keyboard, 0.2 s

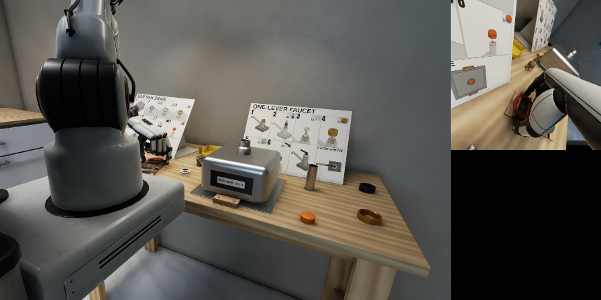R -284 339 919, 2 100 -1, 99 -2 -12, 54, tips 22 14 177, 22 118 178, 9 62 106, -14 57 94, -31 55 85. Base. Camera 1181, 1 29 96, 100 -5 0

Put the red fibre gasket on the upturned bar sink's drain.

> r1 x1 thumb -1 1 0
